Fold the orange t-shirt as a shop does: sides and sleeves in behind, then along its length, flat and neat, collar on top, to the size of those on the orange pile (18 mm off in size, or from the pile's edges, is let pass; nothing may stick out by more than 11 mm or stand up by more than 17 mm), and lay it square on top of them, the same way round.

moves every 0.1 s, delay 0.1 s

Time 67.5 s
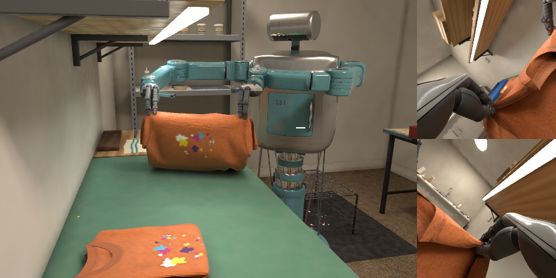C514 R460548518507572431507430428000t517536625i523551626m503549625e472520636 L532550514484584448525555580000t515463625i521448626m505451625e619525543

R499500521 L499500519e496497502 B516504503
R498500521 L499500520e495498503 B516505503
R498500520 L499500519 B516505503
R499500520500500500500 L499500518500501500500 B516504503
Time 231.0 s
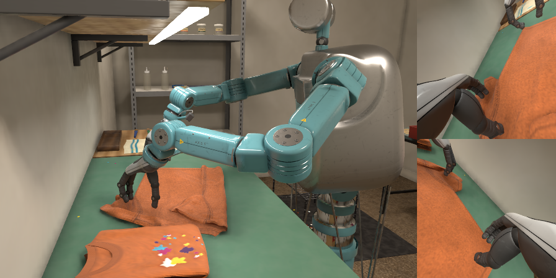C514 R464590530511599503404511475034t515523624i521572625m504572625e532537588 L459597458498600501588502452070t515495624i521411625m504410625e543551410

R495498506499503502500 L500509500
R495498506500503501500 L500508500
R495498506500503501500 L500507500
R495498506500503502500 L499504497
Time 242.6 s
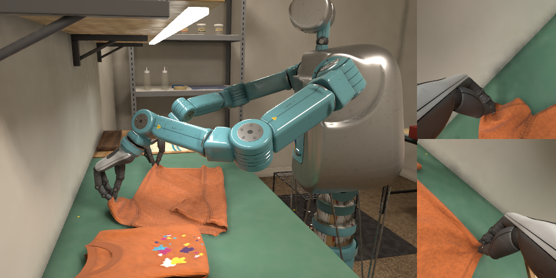C514 R456599545498600500400498499000t515540625i522550626m505549626e535543595 L438595462499600500599501513000t517459625i521452625m508449627e528552430

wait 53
R501499500 L502497500500500501500
R501498500 L504495500500501501500
R501498500500500501500 L506495499500502501500e503497491
R501498500 L506494500500502501500
R502498500500500501500 L507493500500502501500
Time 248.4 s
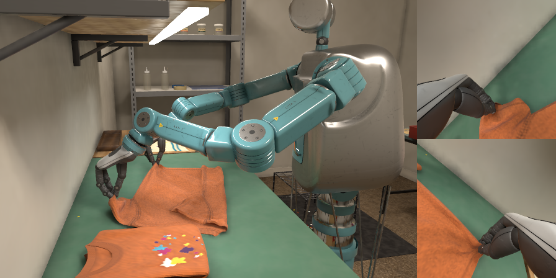C514 R456598545497600500400497499000t515540625i522550626m505549626e535543596 L440593461497600500599503511000t517459625i521452625m508449627e529552428

R502497501500500502500 L508493500500502501500
R503497500500499502500 L509493500500502501500
R503497500 L509493500500503501500
R503497501500500502500 L510493500500503501500
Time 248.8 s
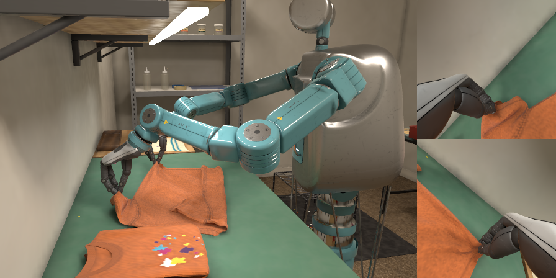C514 R457597545495600500400495499000t515540625i522550626m505549626e535543598 L443590461495600500600505508000t517459625i521452625m508449627e531551424

R503497501500500502500 L511493500500503501500
R504498500499499502500 L511493500500503501500
R504498500499499502500e501498507 L512493499500503501500
R504497500500499503500 L514494500500503502500
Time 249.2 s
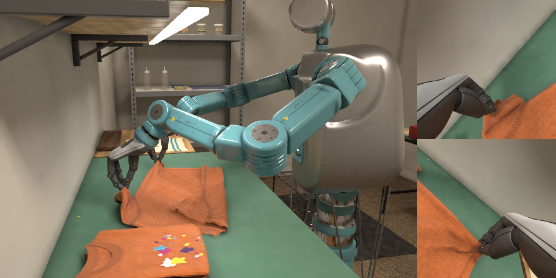C514 R458596545492600500400492498000t515540625i522550626m505549626e536544600 L447587461493600500600507504000t517459625i521452625m508449627e534551420

R505497500500499503500 L515494500500503503500
R506497501500499503500 L515493500500504504500
R506497501500499504500 L516494500500504504500
R506497500500499504500 L517494500500504503500
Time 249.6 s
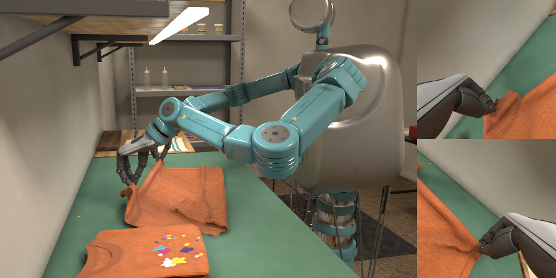C514 R460594546488599499401488497000t515540625i522550626m505549626e537543604 L453584461489599500599511499000t517459625i521452625m508449627e538550414

R506498500500499504500 L518495500501504503500
R507498500499499504500 L518496500501504504500
R507498500499499504500 L519496500500504504500
R507498501500499504500 L519497500500504503500
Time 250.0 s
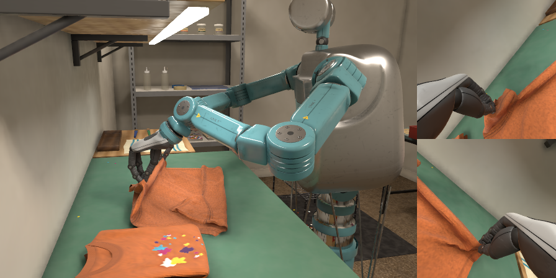C514 R463593545482598499402482495000t515540625i522550626m505549626e539545607 L461582461483599502598517493000t517459625i521452625m508449627e545549408

R507500501500499504500 L518499500500504503500
R507501501500499504500 L518501500501504504500
R507501501500499504500 L519502500501505504500
R508500500500499504500 L519503499501505504500
